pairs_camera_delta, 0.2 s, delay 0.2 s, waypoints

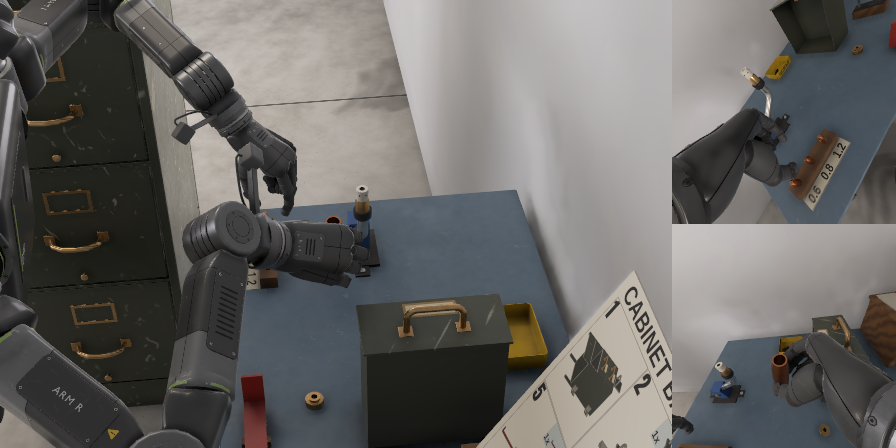R -3 27 1478, 14 9 99, 98 9 -15, 20, tips 15 29 124, 21 64 125, 4 64 125, -12 59 122, -28 61 110. L -103 -30 1747, 4 78 62, -91 -23 34, 21, tips 14 -21 124, 15 -72 126, 7 -43 74, -10 -41 66, -21 -39 59. Base. Camera 1185, -3 -77 -63

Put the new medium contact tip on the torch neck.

R: position x=+0 y=+0 z=-1 rotation rx=+0.0 ry=-0.2 rz=-0.2 grip=-16 thumb thumb_x=+2 thumb_y=+16 thumb_z=-5 index index_x=-1 index_y=-10 index_z=-3 middle middle_x=+1 middle_y=-5 middle_z=-2 ring ring_x=+0 ring_y=+0 ring_z=+0 little little_x=+0 little_y=+1 little_z=+0 | L: position x=-11 y=+27 z=+18 rotation rx=+0.4 ry=+0.5 rz=+1.2 grip=-1 thumb thumb_x=+0 thumb_y=+0 thumb_z=+0 index index_x=+0 index_y=+1 index_z=+0 middle middle_x=+0 middle_y=+0 middle_z=+0 ring ring_x=+0 ring_y=+0 ring_z=+0 little little_x=+0 little_y=+0 little_z=+0 | base forward=+0 left=+0 turn_left=+0.0
